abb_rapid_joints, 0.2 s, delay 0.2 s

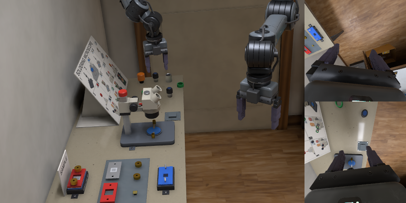R joints 12 59 -78 114 -38 -51 68, 160 -257 211, 0 -1 -100, -73 68 -1, 66. L joints 10 3 12 88 9 -98 -21, 479 360 314, 0 0 -100, 0 100 0, 94. Torso joints 747. Base. Camera 1498 827 1027, -66 -56 -49, -60 79 -10
T_ROB_R: MoveAbsJ [12.3,58.9,-77.6,114.0,-38.3,-51.4,67.6], vmax, fine, tool0;
T_ROB_R: g_MoveTo 65.7;
T_ROB_L: MoveAbsJ [10.0,3.4,11.7,87.6,9.1,-98.2,-21.1], vmax, fine, tool0;
T_ROB_L: g_MoveTo 94.0;
Set_torso [747.3];
Set_base [0.0,0.0,0.0];

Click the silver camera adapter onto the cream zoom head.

T_ROB_R: MoveAbsJ [5.1,63.0,-87.3,109.2,-10.9,-46.2,44.1], vmax, fine, tool0;
Set_base [0.0,-0.2,0.0];
